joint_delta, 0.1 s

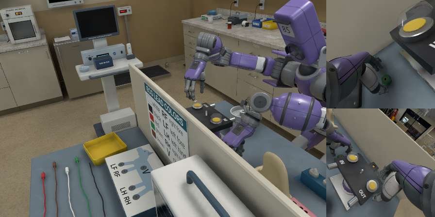R joints 140 30 -70 76 -96 86 -159, 624 -92 201, -1 0 -100, 89 45 -1, 57, tips 16 11 125, 24 83 126, 7 83 125, -10 40 66. L joints 135 45 -90 96 68 -77 58, 630 182 57, 0 1 -100, -100 -8 0, 56, tips 14 -11 125, 24 -83 126, 6 -82 125, -10 -41 62. Torso joints 300. Base. Camera 1083 816 679, -28 -84 -47, -93 36 -10

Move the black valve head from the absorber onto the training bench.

R496482496489494490501501t500500500i500500500m500499500r500501499 L550488513465569494411501t500501500i500500500m500500500r500501503 T501 B500500500
